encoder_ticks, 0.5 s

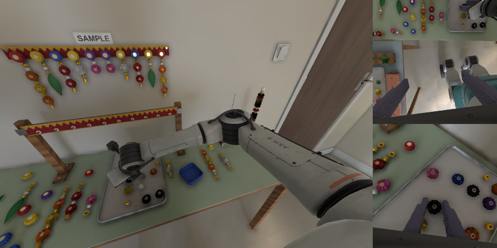R joints 84 13 -100 90 -123 62 -117, 548 49 22, 45 21 -87, 42 -91 0, 36. L joints 1 129 44 116 -34 103 -132, 260 267 378, 0 0 -100, 0 -100 0, 128. Torso joints 302. Head -26 33. Camera 150 -38 511, 75 -36 -55, -43 -90 0
3001,2191,906,3072,646,2756,718,36,2061,3511,2547,3362,1656,3225,550,128,302,1757,2428

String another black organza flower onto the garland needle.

3018,2195,916,3084,663,2770,714,32,2061,3511,2547,3363,1656,3225,551,128,302,1759,2428
